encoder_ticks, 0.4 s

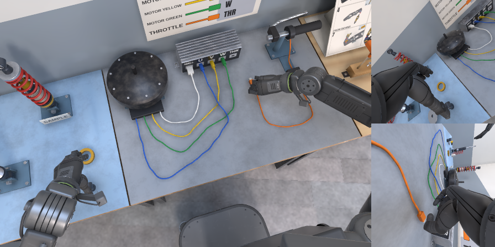R joints 64 61 -76 96 101 -36 -83, 577 -230 824, 60 1 -80, -2 100 0, 13, tips 14 21 90, 14 57 91, 5 37 62, -9 34 56, -18 33 50. L joints 134 97 -111 135 80 -81 39, 392 346 1003, 0 0 -100, -100 0 0, 81, tips 13 10 103, 18 -89 104, 3 -90 105, -11 -90 102, -24 -88 86. Torso joints 629. Base. Camera 215 116 1678, 33 -7 -94, -28 -96 -3
2772,2746,1186,3141,3196,1641,1099,13,14,21,90,14,57,91,5,37,62,-9,34,56,-18,33,50,3578,3147,786,3584,2955,1124,2496,81,13,10,103,18,-89,104,3,-90,105,-11,-90,102,-24,-88,86,629,0,0,2048

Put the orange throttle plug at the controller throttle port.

2775,2710,1197,3084,3220,1617,1061,13,14,22,91,14,56,92,5,37,63,-9,34,56,-18,33,50,3577,3147,786,3584,2955,1125,2496,81,13,10,103,18,-89,104,3,-90,105,-11,-90,102,-24,-88,86,629,0,0,2048
